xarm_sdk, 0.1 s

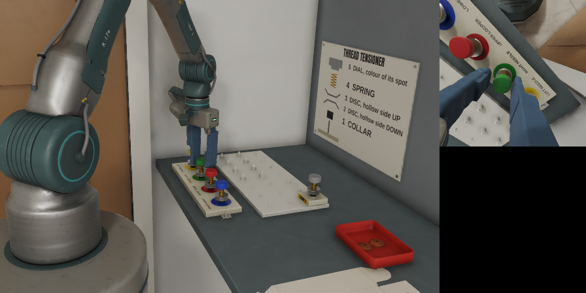R 542 -53 61, 0 0 -100, 36 93 0, 38. Base. Camera -549 -507 517, 89 32 -33, 34 -94 2
arm.set_servo_cartesian([542.0, -52.6, 60.7, -179.9, -0.1, 159.1])
arm.set_gripper_position(361)
base.move(0.0, 0.0, 0.0)

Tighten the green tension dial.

arm.set_servo_cartesian([533.0, -51.1, 60.6, -179.9, -0.1, 188.9])
base.move(0.2, 0.0, 0.0)
